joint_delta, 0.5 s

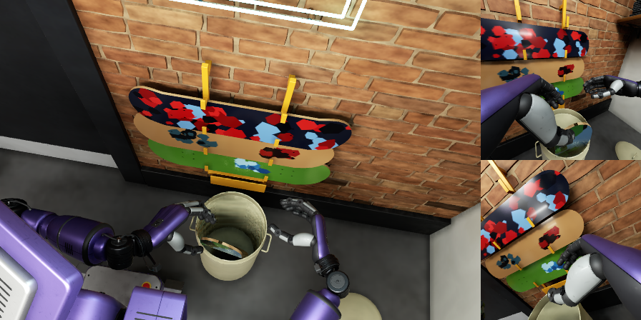R joints -14 31 36 89 107 -65 -5, 578 -660 827, 30 88 -36, 95 -31 5, 80, tips 26 29 218, 37 134 220, 7 135 219, -22 135 213, -48 139 191. L joints 43 -2 -87 110 -7 -73 102, 445 -382 875, 3 -65 -76, -97 17 -18, 88, tips 26 -25 217, 36 -139 220, 7 -139 219, -22 -140 213, -48 -143 191. Torso joints 482. Camera 78 -498 2493, 39 2 -92, 16 -99 5

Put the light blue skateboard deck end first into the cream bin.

done
